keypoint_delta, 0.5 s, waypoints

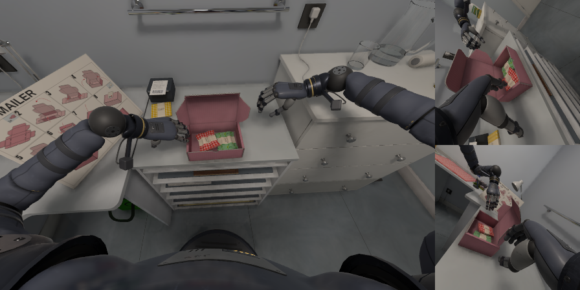R 180 412 437, -44 90 4, -90 -44 8, 35, tips 15 22 124, 21 72 126, 4 72 125, -13 72 121, -28 75 109. L -167 466 338, -8 94 34, -97 0 -25, 96, tips 15 12 123, 21 -104 125, 4 -106 125, -12 -107 122, -28 -105 102. Base. Camera 1354, 0 82 57, 100 0 0

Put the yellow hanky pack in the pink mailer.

R499500500497498501505502501t500499500m500501500r500500500l500501501 L435515578498501494499506492t500500500i500499500m500499500r500500500l500500500 B500500500
